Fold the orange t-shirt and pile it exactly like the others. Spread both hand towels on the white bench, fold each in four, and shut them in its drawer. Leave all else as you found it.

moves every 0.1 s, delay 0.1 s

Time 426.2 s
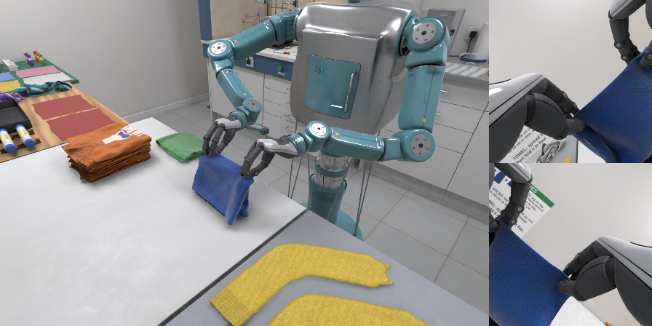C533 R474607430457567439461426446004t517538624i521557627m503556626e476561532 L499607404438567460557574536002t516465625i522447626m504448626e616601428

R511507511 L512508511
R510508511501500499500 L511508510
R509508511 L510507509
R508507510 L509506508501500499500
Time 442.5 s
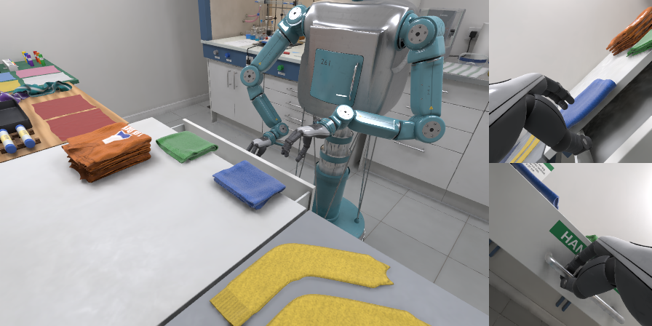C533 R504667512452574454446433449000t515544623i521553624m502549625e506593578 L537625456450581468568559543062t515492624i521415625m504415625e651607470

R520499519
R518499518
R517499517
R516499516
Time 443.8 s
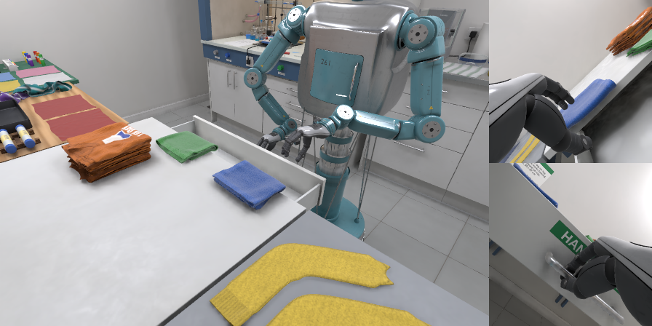C533 R514667522451574454446433449000t515544623i521553624m502549625e510596586 L537625456450581468568559543062t515492624i521415625m504415625e651607470

R511499511e504503510
R513499512e506504513
R514499513e506503513
R514499513e506503512
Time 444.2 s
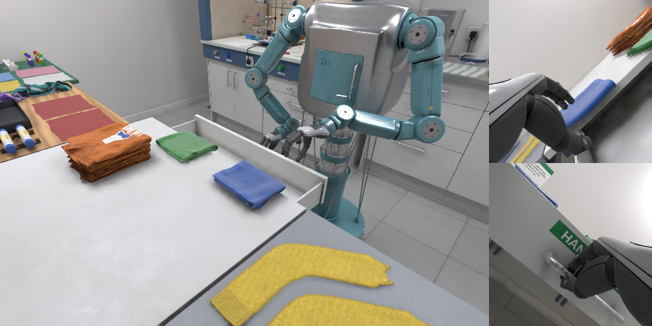C533 R517667524451574454446433449000t515544623i521553624m503549625e512597588 L537625456450581468568559543062t515492624i521415625m504415625e651607470

R513499512
R512499512
R512499511
R511499511
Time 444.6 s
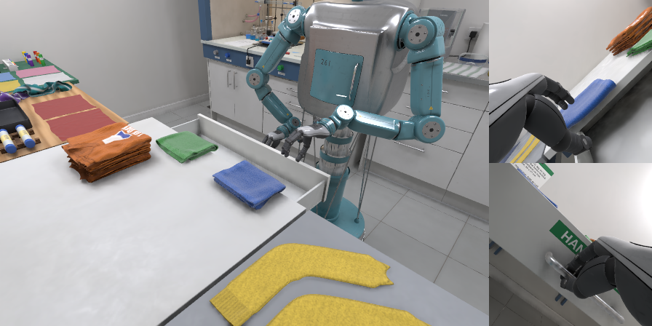C533 R520667527451574454446433449000t515544623i521553624m503549625e514598591 L537625456450581468568559543062t515492624i521415625m504415625e651607470

R510499510
R509499509
R508499507
hold
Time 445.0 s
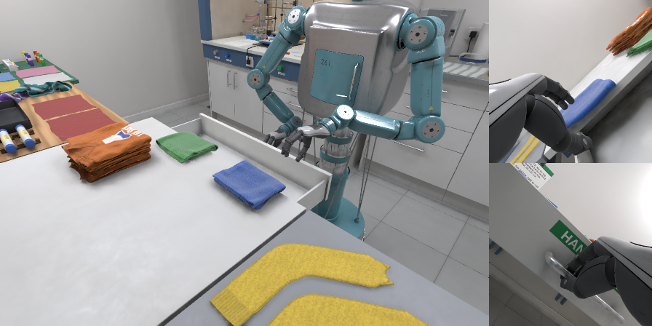C533 R522667529451574454446433449000t515544623i521553624m503549625e515599592 L537625456450581468568559543062t515492624i521415625m504415625e651607470

Rt504529484i498476487m502488492
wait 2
R507499506
R508499508
R510499510
R511499510
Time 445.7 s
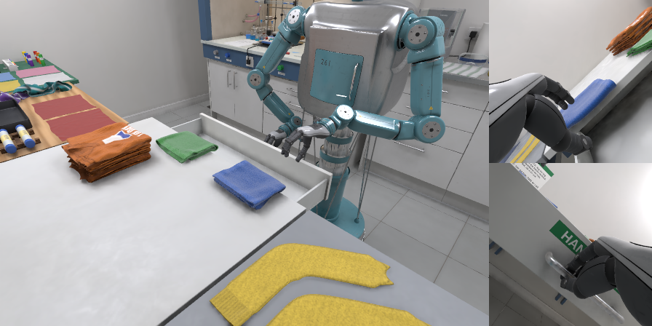C533 R522667529451574454446433449000t515544623i521553624m503549624e515599593 L537625456450581468568559543062t515492624i521415625m504415625e651607470

R512499511e507502511
R513499512e508502513
R514499513
R514498513
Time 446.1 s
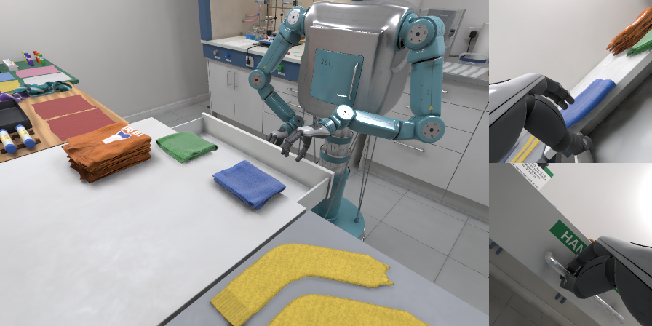C533 R525667532451574454446433449000t515544623i521553624m503549624e517600595 L537625456450581468568559543062t515492624i521415625m504415625e651607470

R514499513
R513499513
R512499512
R512499511e506501509
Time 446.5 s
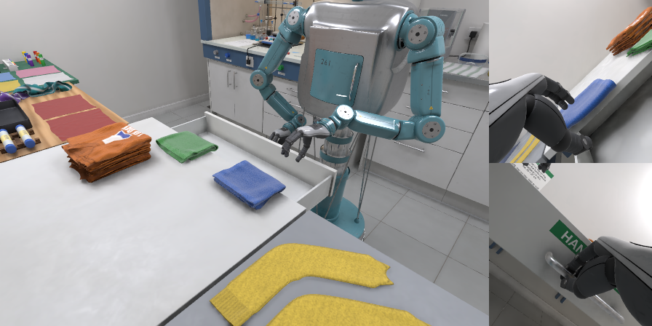C533 R528667535451574454446433449000t515544623i521553624m503549624e519600597 L537625456450581468568559543062t515492624i521415625m504415625e651607470

R511499510e507501511
R509498509e506501510
R508499507e504501507
hold
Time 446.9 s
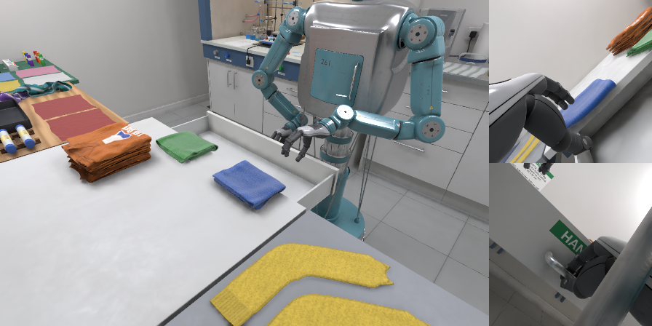C533 R530667537451574454446433449000t515544623i521553624m503549624e521601600 L537625456450581468568559543062t515492624i521415625m504415625e651607470

hold
Rt503528485
hold
R505498505t502515494i499487495m501494497
Rt501500500i500499500m500499500
R504499504t500499500i500501500m500501500
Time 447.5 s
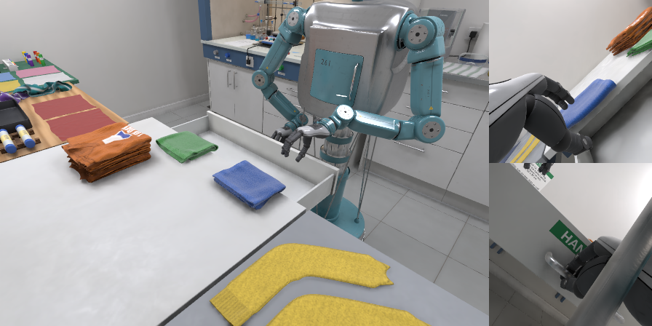C533 R530667537452574454446433449000t515543623i521554625m503550625e521601600 L537625456450581468568559543062t515492624i521415625m504415625e651607470

Rt500499499i500501499m500501499
R503500503t500499499i500501499m500501498
R502500502t500498500i500501500m500501499
Rt500490501i500509500m500510499
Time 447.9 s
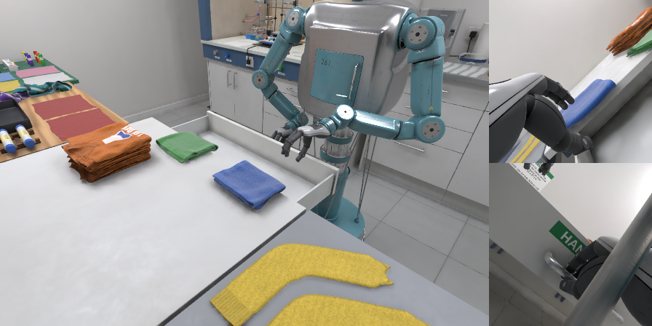C533 R531666537452574454446433449000t515541623i521557625m503553625e521601601 L537625456450581468568559543062t515492624i521415625m504415625e651607470

R501500501t500483501i500517500m499520500
R500500501t500481501i500519500m500524499
R499500500i500511501m502515500
R499500499i500503500m502504500
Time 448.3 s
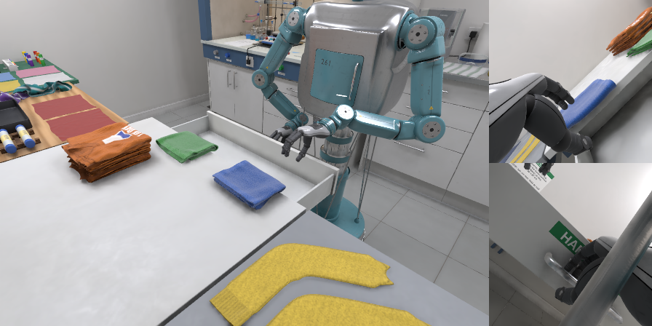C533 R531666537452575454446433449035t515524624i521574625m502573624e521601601 L538624456450581468568559543062t515492624i521415625m504415625e651607470

R499500498i500499500
R498500498m501501501
Rm501502501
Rm501503502
hold
Rm500504502
R500500499m500504501
R504494502
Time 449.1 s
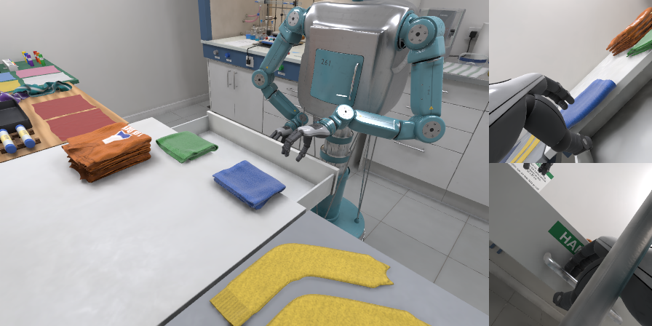C533 R530666537451574454446433449039t515519624i521574625m504573625e521600601 L538624456450581468568559543062t515492624i521415625m504415625e651607470

R508487507m500505500
R510484511m500502500
R510485510m500499499e503496516
R506491506m500498499
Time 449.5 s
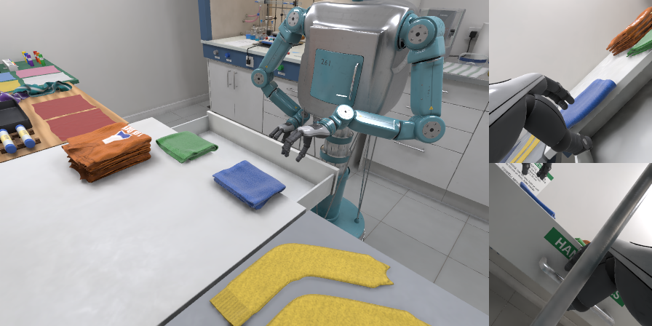C533 R533662540452575454446433449041t515519624i521574625m504577626e520599603 L537624456450581468568559543062t515492624i521415625m504415625e651607470

hold
R500499500m500499500
hold
hold
hold
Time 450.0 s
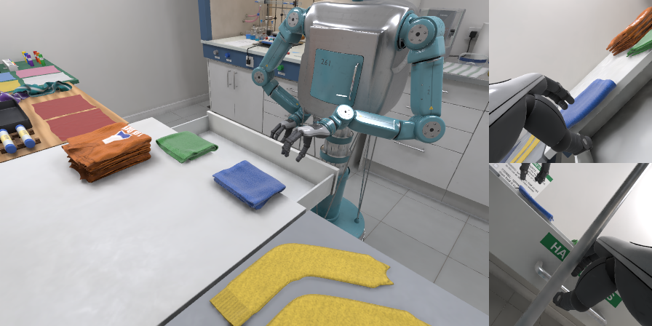C533 R535659541452575454446433449040t515519624i521574625m504575625e521599607 L538624456450581468568559543062t515492624i521415625m504415625e651607470

R500489500501499499500t500497500i500503500m500503500
R500479499t500491500i500509500m500509500 L500501500
R499474498502499498500t500489500i500510500m500510500 L501501499
R498474497502499498500 L502501499
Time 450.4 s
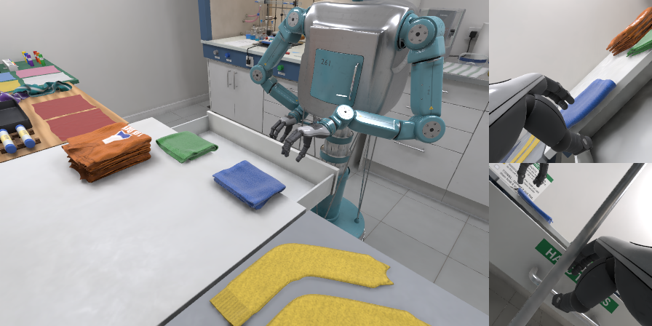C533 R535654541453576455445435447051t515514624i521580625m504580625e519597608 L538625456450581468568559543062t515492624i521415625m504415625e651607470

R498475496502498498500 L502501498500500501500
R498477495502498498500 L502502498499500501500
R496477492501498499500e488490500 L502503497499500502500
R495477488500498500500 L503503496498500503500
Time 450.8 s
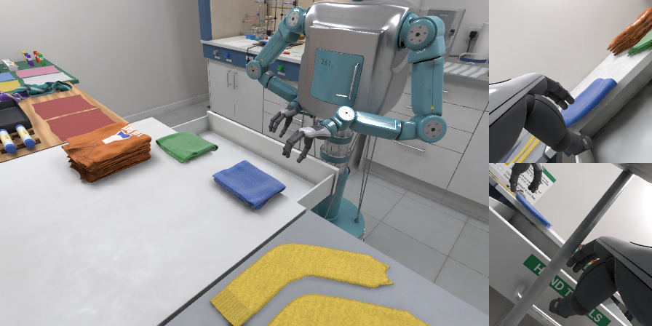C533 R534643539457579456444439444062t515508624i521585625m504585625e514592611 L538625455449580468567560543062t515492624i521415625m504415625e652607470

R492477483500497500500 L504503495498500503500
R490478479500497500500 L504504494498500503500
R489483475499497501500 L503504493497500504500
R489489474499497501500 L503504493497500504500
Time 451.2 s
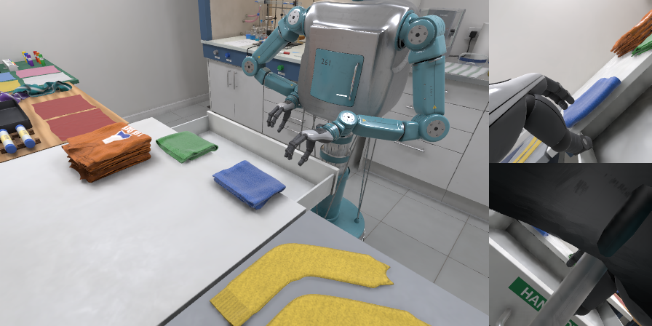C533 R531634532459579455447439442062t515508624i521585625m504585625e509588610 L540627453445576465564565541062t515492624i521415625m504415625e655606472

R490494472498498502500 L502503493498500504500
R492497470496498502500e495504481 L501503494498500503500
R493498468496498503500e496506478 L501504493498500503500
R493499467496498503500e497506478 L500504492498500503500
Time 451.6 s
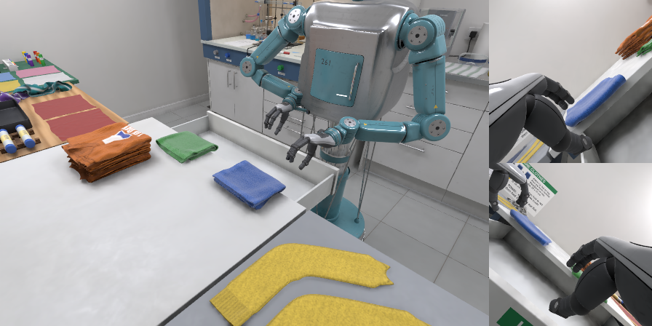C533 R527632519458576451450435442062t515508624i521585625m504585625e506589604 L540628450441572463561569538062t515492624i521415625m504415625e656607473

R493499465496498503500e499506477 L500504493498500503500
R493499464496498503500e500505476 L499504493498500503500
R493499464496498503500e500505476 L498503492498500503500
R493500464496497503500e500505477 L498503492499500503500
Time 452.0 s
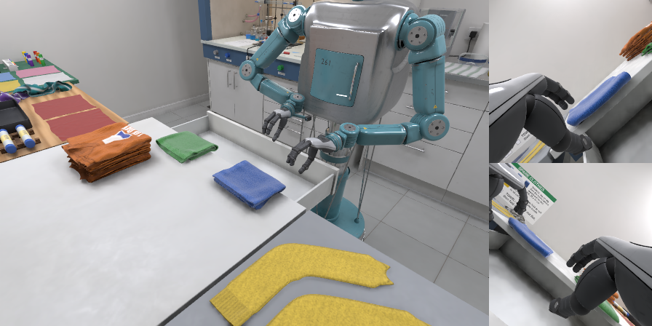C533 R523631504456571445455430445062t515508624i521585625m504585625e506591594 L540629447438568461558573536062t515492624i521415625m504415625e657607475

R492501465496497503500e500503477 L497504492499500503500
R491500467496498503500 L496504493498500502500
R490500469496498503500 L496503493498500502500
R489501470497499502500 L495503493498500502500
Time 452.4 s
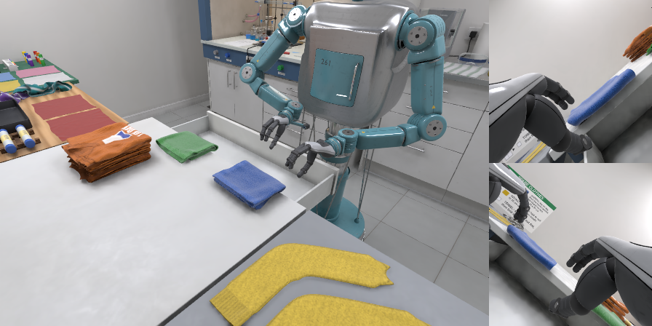C533 R520631490455566440460425448062t515508624i521585625m504585625e506593585 L538631444436565459555576535062t515492624i521415625m504415625e655608476

R488501471498499502500 L494503492499500502500
R488501473498499501500e500499480 L493503492499500502500
R488502474498499501500e500498480 L493503491499500502500
R489503475498500501500e502499481 L492503491499500502500
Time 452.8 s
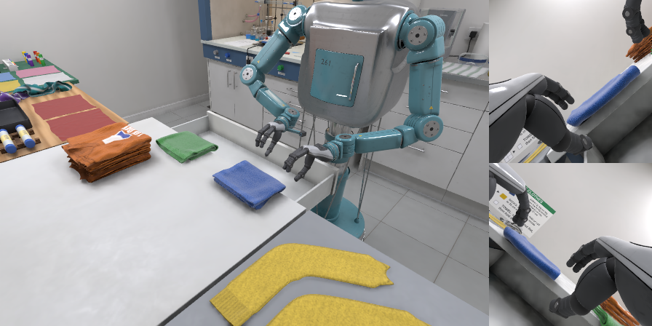C533 R515631479454563437463422450062t515508624i521585625m504585625e507593576 L536632441434563458553578533062t515492624i521415625m504415625e652608476

R488503476498500501500 L491503491499500502500
R488503477498499501500 L491503491499500502500
R488503478 L491503490499500502500
R489504479499500501500 L492503491499500502500
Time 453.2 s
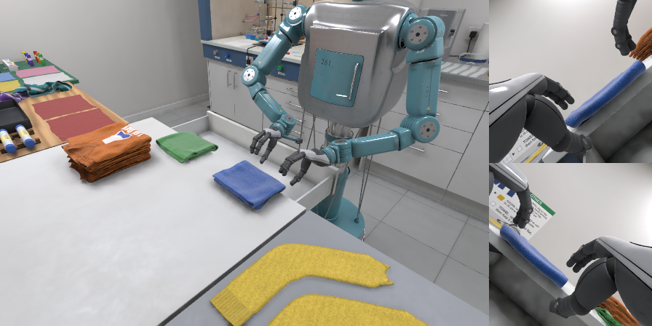C533 R509633467453560435465420452062t515508624i521585625m504585625e508593569 L532633436432560457550580532062t515492624i521415625m504415625e648608473

R489504480499500501500 L491502491
R489503482499500501500 L491502492499500501500
R492502488499500501500 L494501495
hold
